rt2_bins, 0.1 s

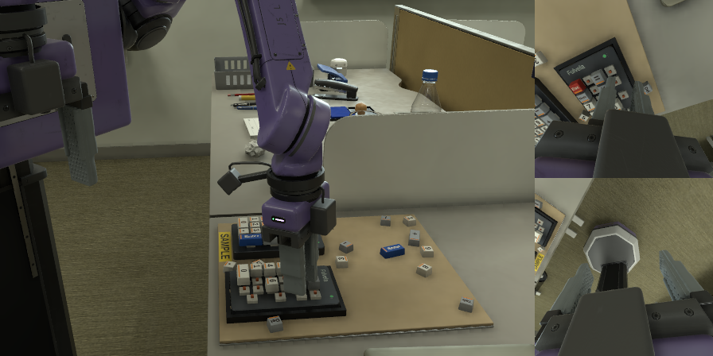R 387 -175 271, 0 0 -100, 0 -100 0, 94. L 495 102 64, 7 1 -100, 9 -100 0, 24. Base. Camera 794 -404 466, -52 75 -40, 82 57 -1

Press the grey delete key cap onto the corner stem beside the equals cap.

0 128 128 128 128 128 128 0 127 120 127 127 127 97 189 128 128 128
